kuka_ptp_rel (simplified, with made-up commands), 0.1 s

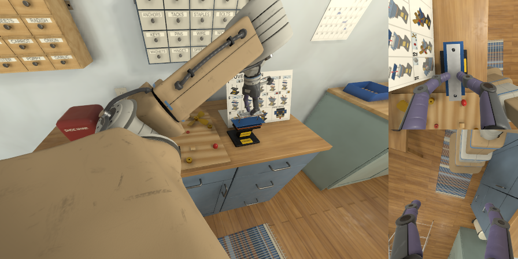R joints 134 27 -94 120 -83 41 95, 295 -182 255, 0 0 -100, 0 100 0, 126, tips 0 -74 146, 0 74 147. L joints 121 -1 120 73 70 23 -83, 507 427 176, 25 -6 -97, -22 -98 1, 11, tips 0 15 145, 0 -13 146. Torso joints 540. Base. Head 65 42. Camera 55 76 521, 31 67 -67, 91 -42 0

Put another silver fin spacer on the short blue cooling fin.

L: PTP_REL {A1 -0.09, A2 -0.06, A3 0.03, A4 0.03, A5 -0.06, A6 -0.10, A7 0.01}
L: GRIP(0.0)
